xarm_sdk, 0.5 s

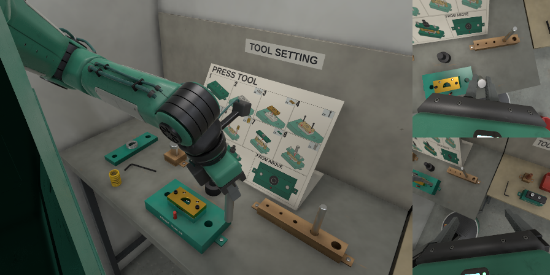R 453 -154 300, 29 31 -91, 73 -69 0, 110. L 404 192 175, 40 -5 -92, -10 -99 1, 18. Base. Camera 150 -91 555, 47 68 -56, 82 -57 0
right.set_servo_cartesian([452.5, -154.0, 299.7, 179.9, -25.0, 46.7])
right.set_gripper_position(850)
left.set_servo_cartesian([403.7, 191.6, 174.9, 179.6, -23.6, -5.8])
left.set_gripper_position(142)
base.move(0.0, 0.0, 0.0)

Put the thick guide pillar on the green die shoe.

right.set_servo_cartesian([452.5, -153.8, 299.7, 179.9, -25.0, 46.7])
left.set_servo_cartesian([385.6, 240.7, 130.1, 179.9, -23.4, -1.4])
left.set_gripper_position(0)
